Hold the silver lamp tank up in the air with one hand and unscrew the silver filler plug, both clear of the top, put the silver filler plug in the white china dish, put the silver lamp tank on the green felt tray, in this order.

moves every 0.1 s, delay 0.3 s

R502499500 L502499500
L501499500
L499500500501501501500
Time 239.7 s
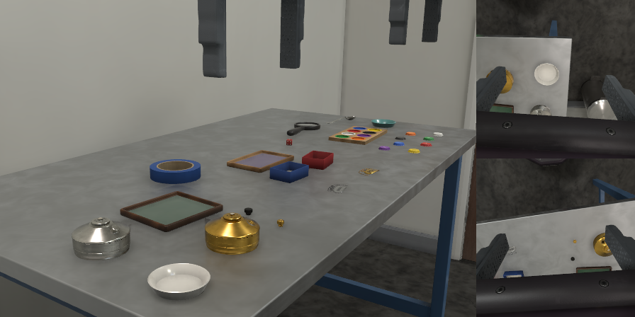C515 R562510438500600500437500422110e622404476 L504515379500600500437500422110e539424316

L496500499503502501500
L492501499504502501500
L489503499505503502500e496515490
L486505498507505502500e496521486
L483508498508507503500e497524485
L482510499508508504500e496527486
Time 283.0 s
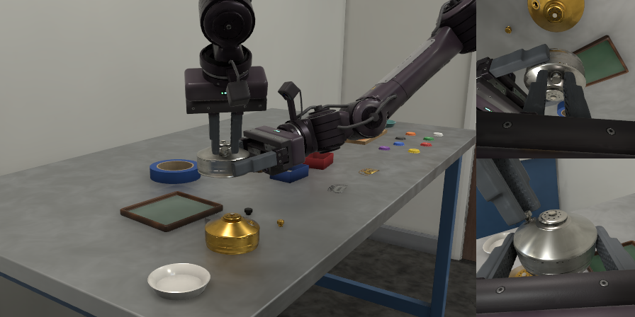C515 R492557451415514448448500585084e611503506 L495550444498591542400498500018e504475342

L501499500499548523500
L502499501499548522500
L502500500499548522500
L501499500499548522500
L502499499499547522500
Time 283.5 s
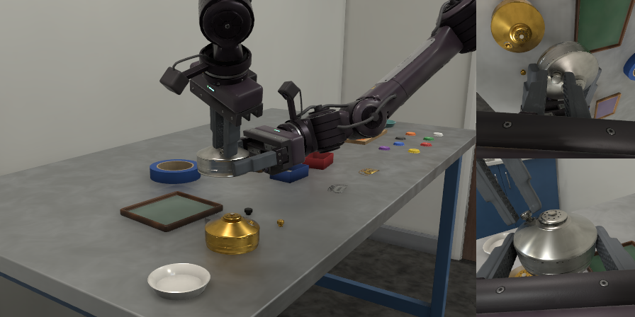C515 R492557451415513448448500585084e611503506 L495550444498591542448464577018e504471342

L502498500499548522500e499492505
L501499500499548522500
L501499501499548522500
L502499500499547522500
L502499500499547522500e499491505
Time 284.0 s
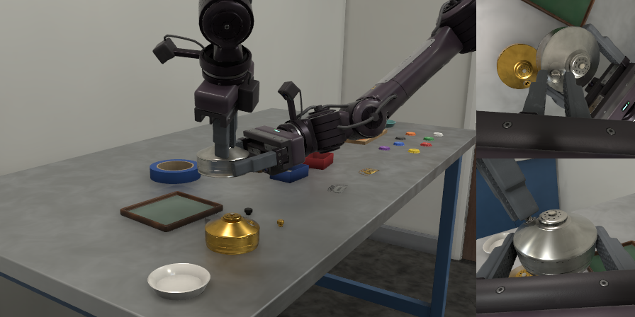C515 R492557451416513448448500585084e611503506 L496550444499591541545463582018e504468343

L501499499499548522500
L501499500499548522500
L502499500499540518500
L502499500500521510500
L502499500500506503500
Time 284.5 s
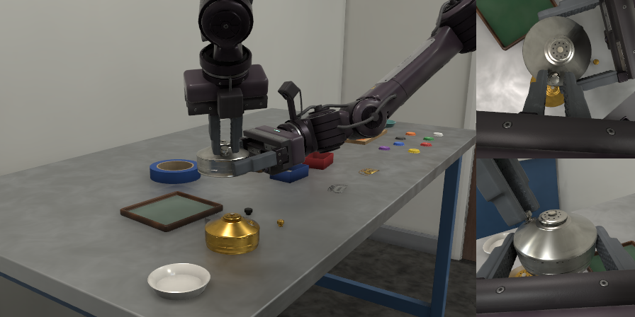C515 R492557451415513448448500585084e611503506 L496550444499591541600497509018e504464344

hold
L501499500
L501499500500500500482
hold
hold
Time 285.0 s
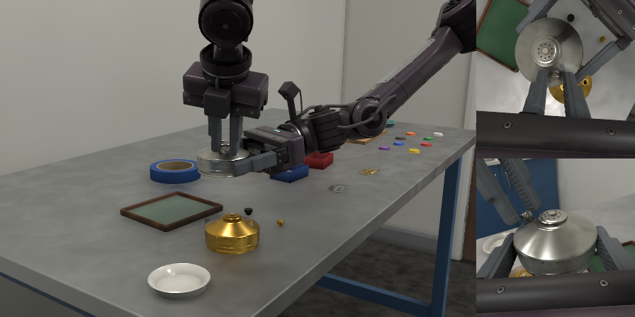C515 R492557451415513448448500585084e611503506 L496550444499591541595514472018e504463345

hold
hold
hold
L502499500500492497500
L502499500500473488500e499501504
L502499500501458481500
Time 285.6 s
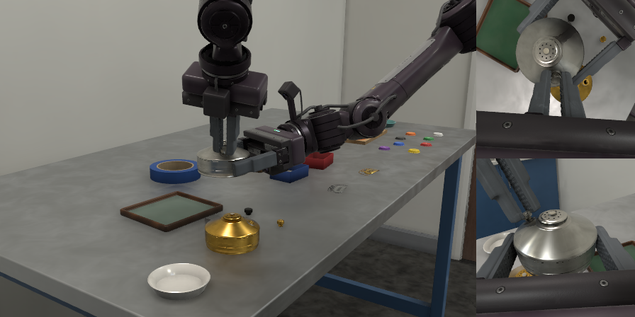C515 R492557451416513448448500585084e611503506 L495550444499591541595514471010e504463345

L502499500501453479500
L502499500501452478500
L502499499501452478500
Re498500498 L502499499501452478500e499505502
L502500500501453478500
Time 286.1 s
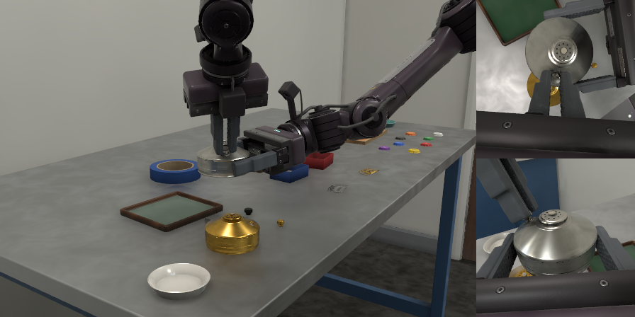C515 R492557451416513448448501585084e611503506 L496550444499591541593486535010e504465344

L502499500501453478500
L502499500500452478500
L502499500500452478500
L502499500501452479500e499505504
L502499500501452479500
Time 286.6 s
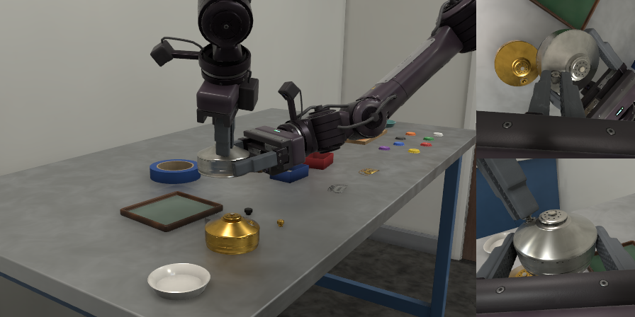C515 R492557451416513448448500585084e611503506 L495550444499591542517459590010e504469343

L502499500501453478500
L502500499501453478500
L502499500500452478500
L502499500500452477500e499504504
L502499500501452478500
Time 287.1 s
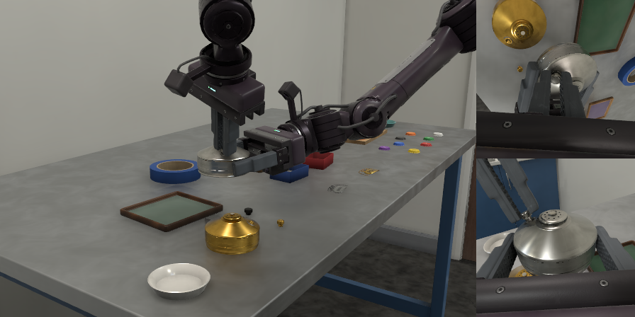C515 R492557451416513448448501585084e611503506 L495550444498591542425471560010e504473342

L502499500501452478500
L502499499501453477500
L502499499501453478500e500505502
L502499499501452478500
L502498500501452478500
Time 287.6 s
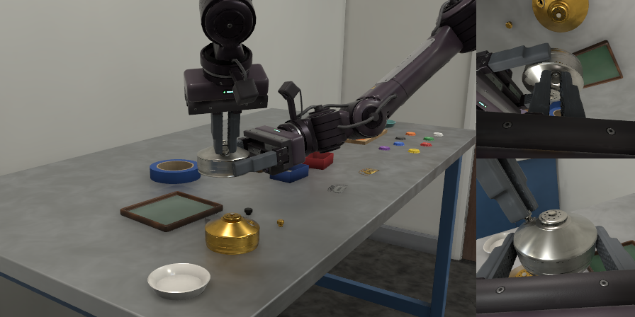C515 R492557451416514448448501585084e611503506 L495550444498591541408515464010e505477342

L502498499501453478500
L502497499501460481500e500503501
L502498499501479490500
L501498500500494498500
L501499500500499500500
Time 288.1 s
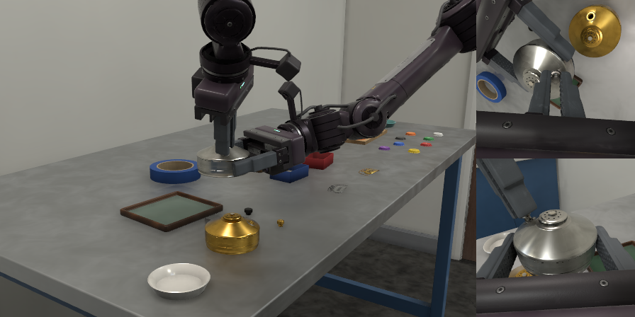C515 R492557451416513448448500585084e611503506 L495549444499591541473539412010e505480342

hold
hold
L502495499
L502491496500501501500
R500499502500499500500 L500487489498506503500
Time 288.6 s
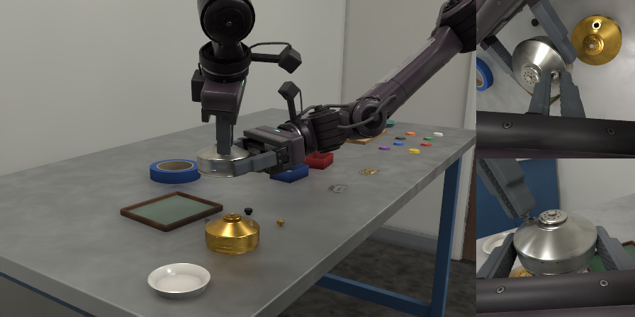C515 R492557451415513448448500585084e611503506 L495549444499591541486541410010e505480342

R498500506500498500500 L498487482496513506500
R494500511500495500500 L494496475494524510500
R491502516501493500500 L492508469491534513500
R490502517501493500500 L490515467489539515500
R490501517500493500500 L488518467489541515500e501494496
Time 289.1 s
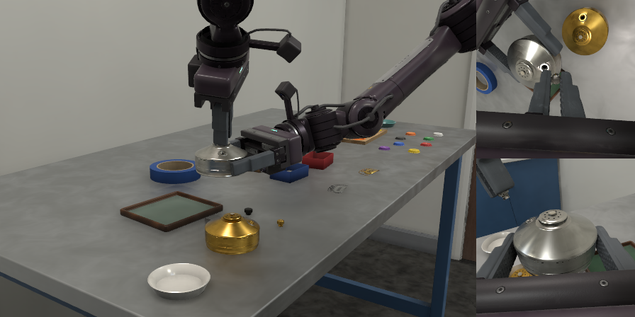C515 R491557454418514445444501583084e609502505 L494545436498593537463534414010e506476337

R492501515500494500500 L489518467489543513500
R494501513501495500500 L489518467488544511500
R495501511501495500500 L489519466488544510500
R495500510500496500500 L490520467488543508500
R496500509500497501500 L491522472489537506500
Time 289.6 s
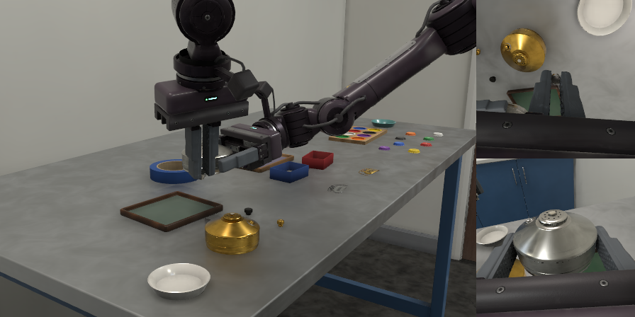C515 R485559462425514436435500576084e604503501 L487554419497598521409506458010e507474334

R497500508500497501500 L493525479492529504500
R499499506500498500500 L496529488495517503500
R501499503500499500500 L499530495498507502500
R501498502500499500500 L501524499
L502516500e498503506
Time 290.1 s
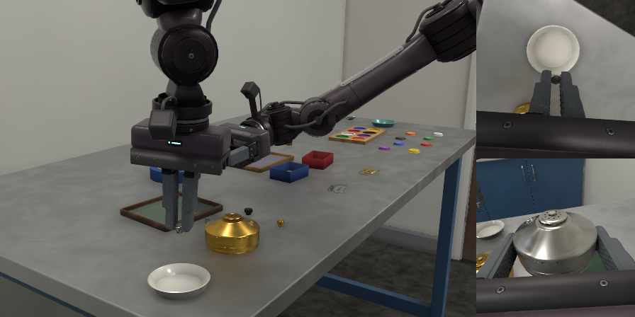C515 R482560467430515430430499571084e598506492 L481567404494600506403493525010e508476333

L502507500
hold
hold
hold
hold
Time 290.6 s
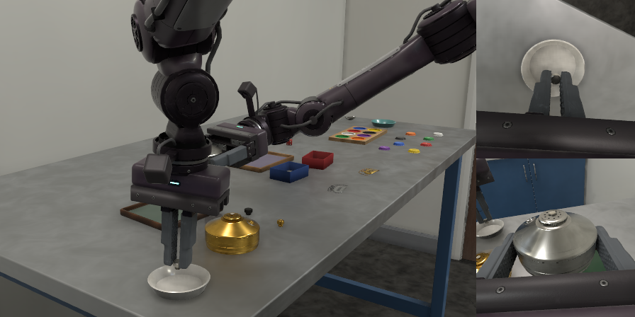C515 R481560468431515429429500570084e596507490 L481577404493600505404492528010e507478335

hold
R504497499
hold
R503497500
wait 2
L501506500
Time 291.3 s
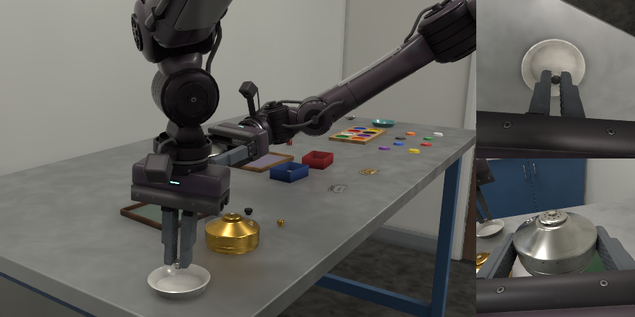C515 R482560468431515430429500570084e597506491 L481577404493600505404492528010e507478335

L502513499
L502513499
L501510500
hold
L501500500
hold
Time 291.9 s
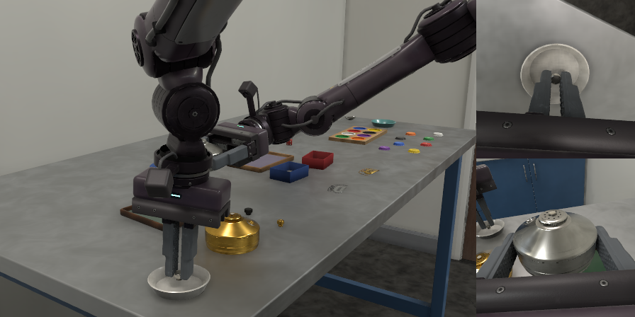C515 R482560468431515430429500570084e597506491 L481582403494600505404492528010e507480336

hold
L502499500500500500510
hold
hold
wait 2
L501499500
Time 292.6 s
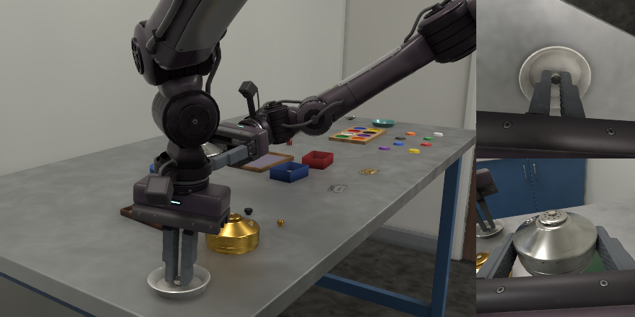C515 R482560468431515430429500570084e597506491 L481583403494600505404492528010e507481337

L501497500
L501485500
L501472500
L502464500
L502463500
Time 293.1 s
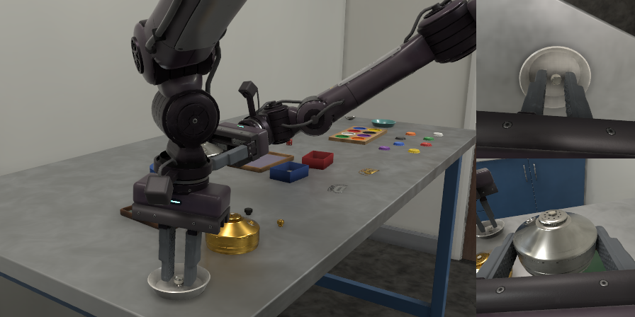C515 R482560468431515430429500570084e597506491 L481582403494600505404493528020e507481337

L502476500
L502492500
hold
hold
hold
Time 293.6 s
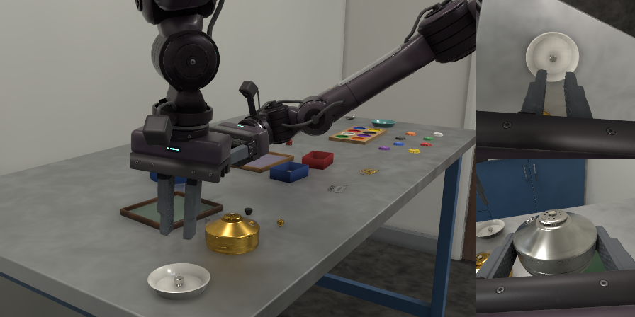C515 R482560468431515430429500570084e597506491 L482567403493600505404492528020e508476333

hold
L503495508500507502540
L503490518501517504540
L505484530502529507540e494495514
L507480540501539510540e492493520
L507477545500543512540e491492524
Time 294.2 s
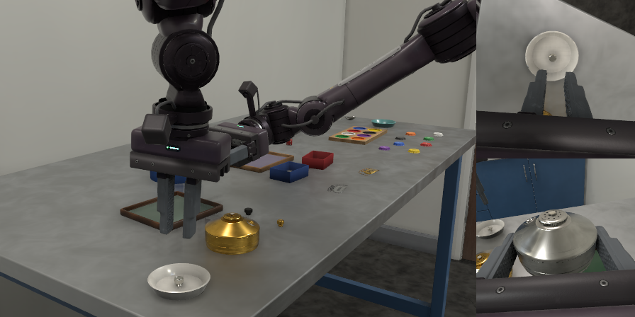C515 R482560468431515430429500570084e597506491 L482566405493600505406491532020e508476334

L508477546500544513540
L507479546499544514538
L507481546497543516500
L507483546496543518500
L508485546495543518500
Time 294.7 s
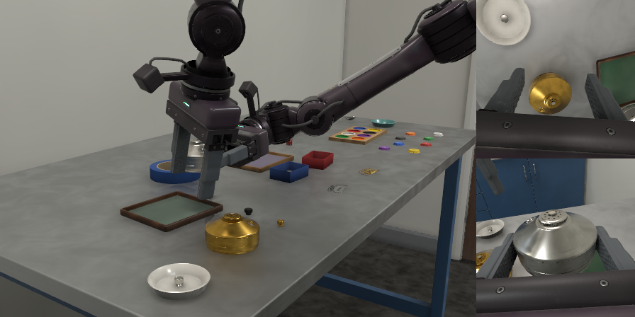C515 R482560468431515430429500570084e597507491 L484556426482597516454477586076e504472343

L508485546494541519500e497490534
L507487545494539519500e498488535
L503495538495531516500
L499504529496521512500
L497509517498511507500
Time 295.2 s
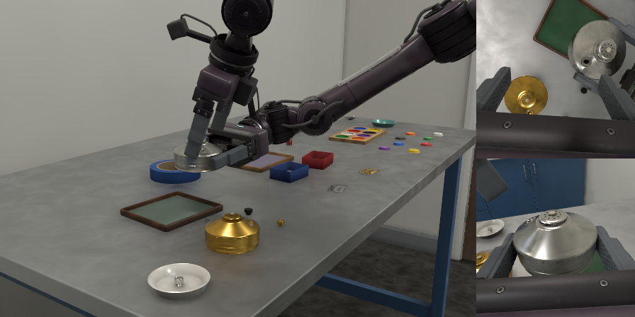C515 R482560468431515429429500570084e597506491 L488546455468590530547487587099e501466364

L497510508
L499506502
L501501499500500500500
L502499499
hold
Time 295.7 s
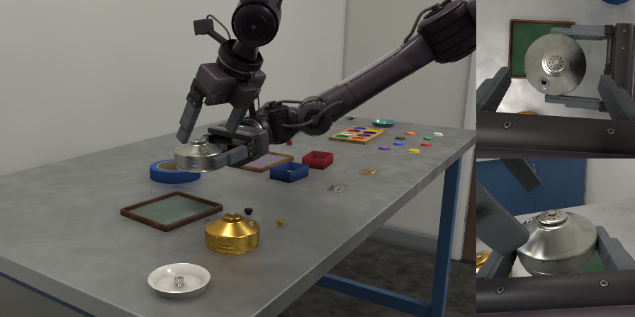C515 R482560468431515430429500570084e597506491 L487549466464586535570500571099e502467371

L501500501
L498506503501500500500
L495512504
L494515505501500500500
L494514507
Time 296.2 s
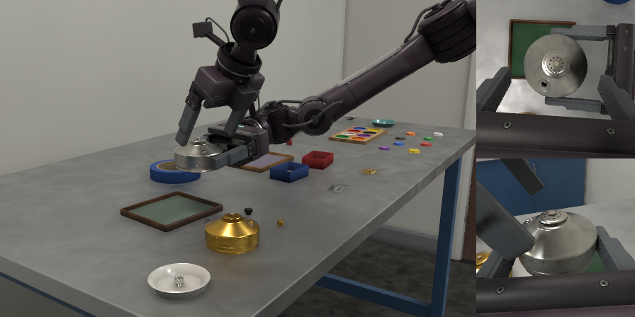C515 R482560468431515430429500570084e597506491 L487550466464586535570500571099e502467371

L495513506
L496511505
L499506502
hold
hold
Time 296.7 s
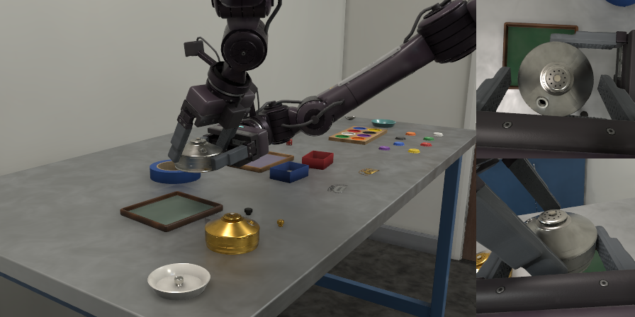C515 R482560468431515430429500570084e597506491 L483558470464586537570499571099e502472374

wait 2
L501499500500500500460
L501499500500500500460
L502499500500500501460
hold
L501499500500500500460
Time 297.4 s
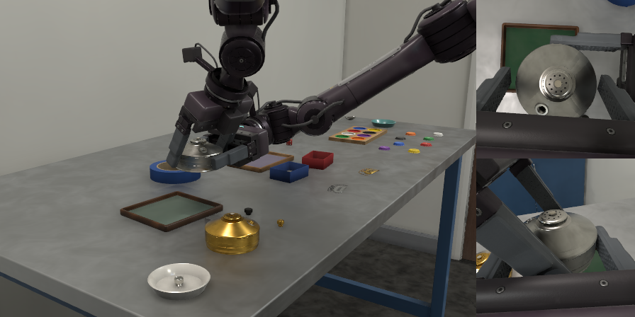C515 R482560468431515430429500570084e597506491 L482560470464586537570499571099e502472375

L501499499500500500490
L501499499500500500490
L501499500500500500490
hold
hold
hold
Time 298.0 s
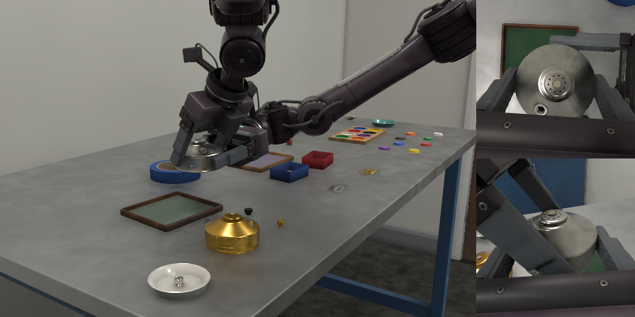C515 R482560468431515430429500570084e597506491 L482560471464586537570499571084e502473375

hold
R503498499500500501520
hold
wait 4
R506497503
R512496509
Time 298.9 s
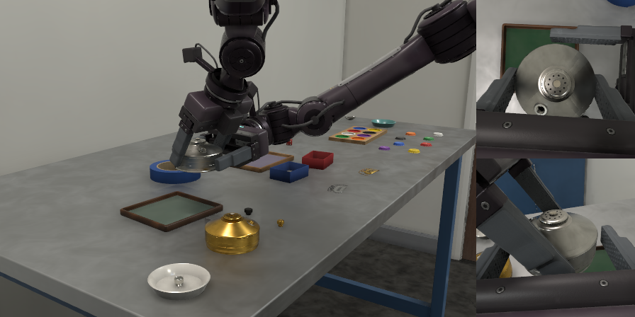C515 R482560468431514430429499570104e597507491 L482560471464586537570499571084e502473375

R520494518
R529492527 L501499500
R534491532 L497502501
R534492532500499500500 L492506502500502500500
R526493525 L485511503500503500500
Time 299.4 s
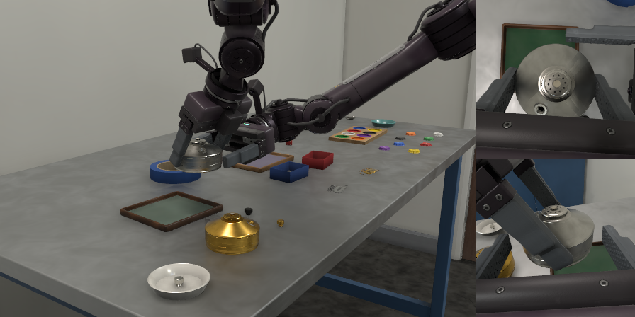C515 R486559472430514430429499570104e601505497 L482560470464586537570499571084e502473375

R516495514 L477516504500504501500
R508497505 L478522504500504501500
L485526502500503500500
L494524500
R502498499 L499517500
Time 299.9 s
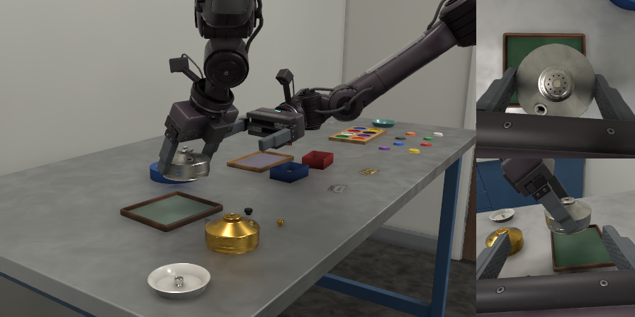C515 R501555487431515429429499570104e614499510 L474567473466586538574500568084e503477378

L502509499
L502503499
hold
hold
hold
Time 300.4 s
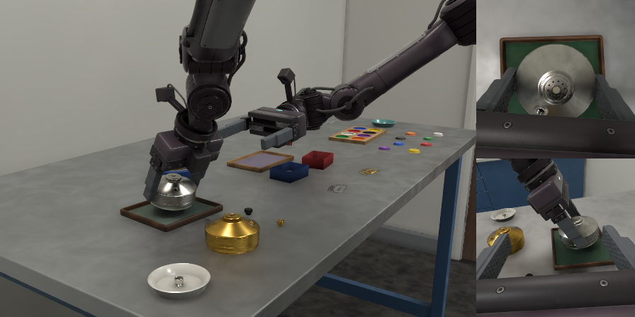C515 R501555487431515429428499570104e614499510 L471577473466586538575500566084e504481380

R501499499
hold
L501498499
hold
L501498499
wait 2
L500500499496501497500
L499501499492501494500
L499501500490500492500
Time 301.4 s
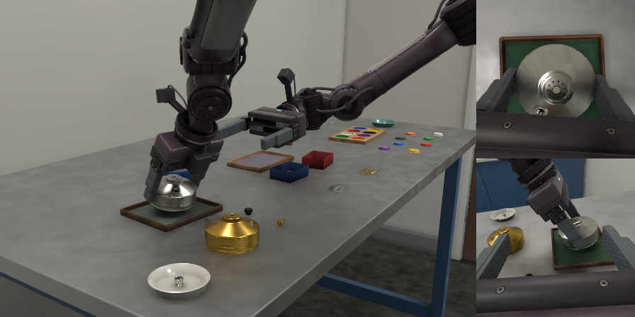C515 R501555487431514429428499570104e614499510 L471577473466586538575500566084e504481380

L500501500491500492500
L501499500495500496500
L502498499498500499500
hold
hold
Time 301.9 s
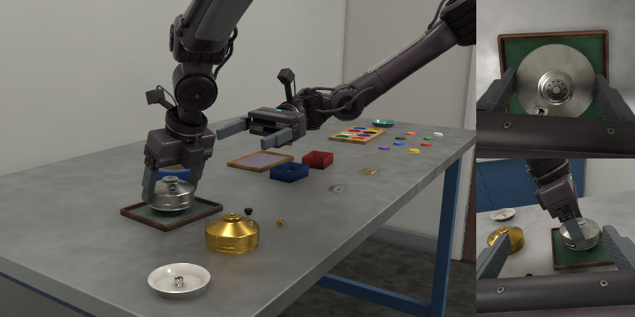C515 R501556487431514429428499570104e614499510 L470578474477593527576500566084e508481390

hold
hold
L501500499
L501502499
L502504499
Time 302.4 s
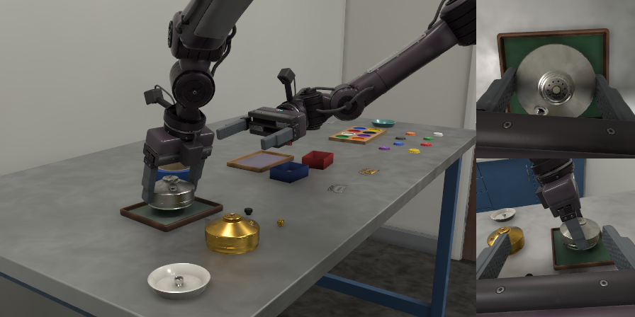C515 R501555487431515429428499570104e614499510 L470578474478594525576500566084e508481391

L502504499501499500500
L501504499
L501504498500500500500
L502504499
L501503499
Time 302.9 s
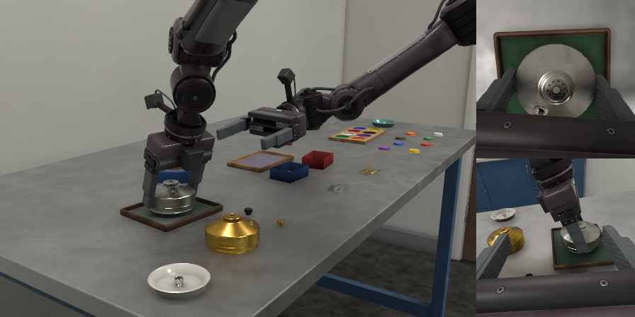C515 R501555487431514429428499570104e614499510 L470580474478594526575500566084e508482392

L501502498
L501502498
hold
hold
L501499499
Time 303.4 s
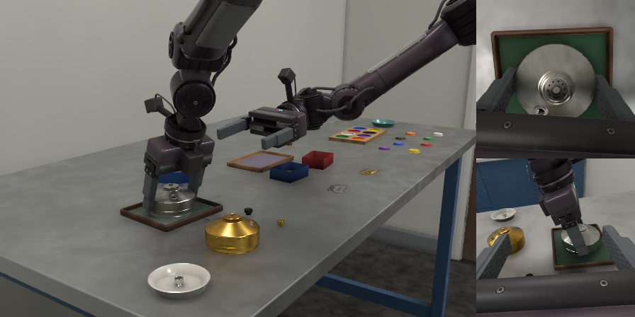C515 R501555487431514429428499570104e614499510 L470582474478594526575500566084e509483392

hold
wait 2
L501499498500500500510
hold
hold
L501499499
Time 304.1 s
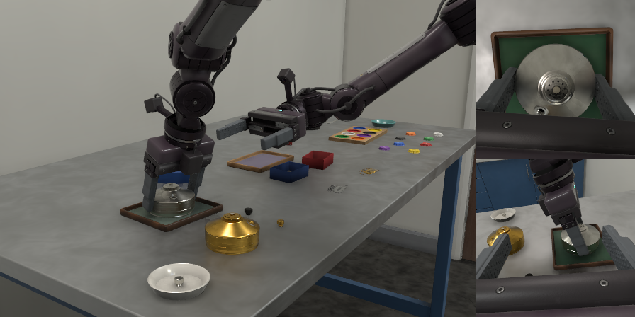C515 R501555487431514429428499570104e614500510 L470582474478594526575500566084e509483392

hold
L502494498
L503486497
L503474496
L504464495
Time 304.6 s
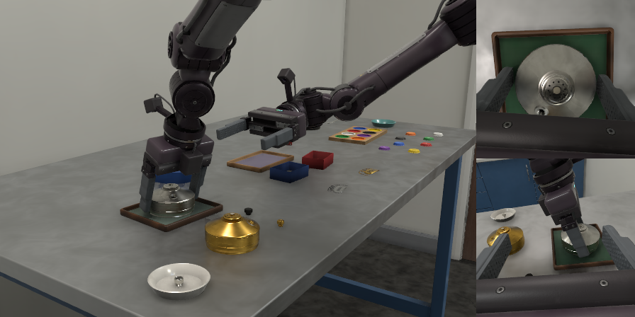C515 R501555487431514429428499570104e614499510 L470581474478594525575500566094e509482392

L505458494
L507455494
L506459494
L505467495
L503479497
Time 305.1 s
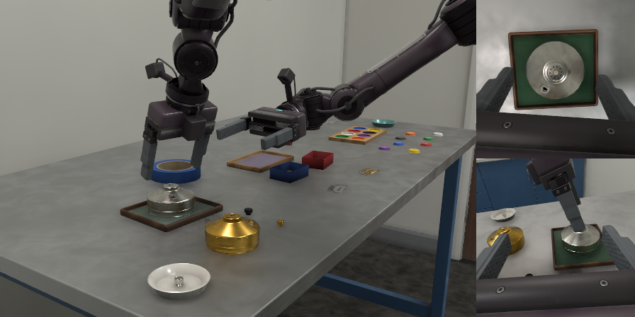C515 R501555487431514429428499570104e614499510 L472564472478594526575500566094e505475386

L502492498
hold
hold
L501499499
hold
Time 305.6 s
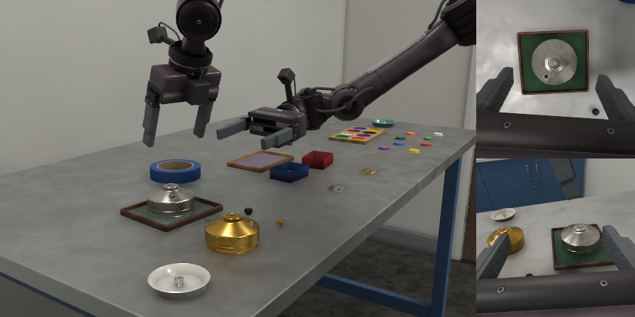C515 R501555487431514429428499570104e614500510 L473552470478594526575500566094e504467382

hold
hold
hold
hold
hold
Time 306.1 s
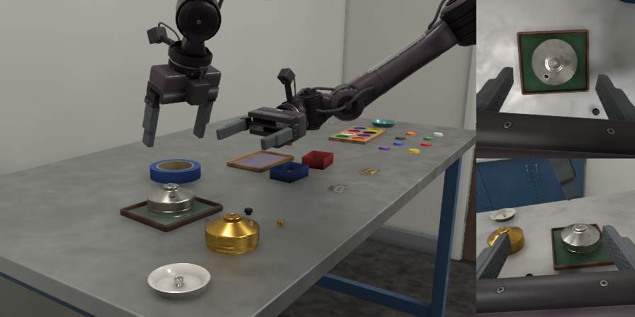C515 R501555487431514429428499570104e614499510 L473552470478594526575500566094e504467382

hold
hold
hold
hold
hold
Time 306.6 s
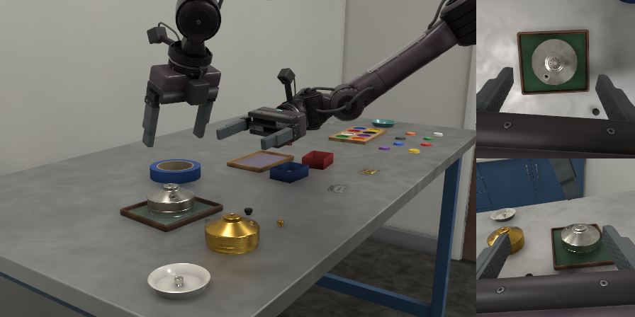C515 R501555487431514429428499570104e614499510 L473552470478594525575500566094e504467382

done
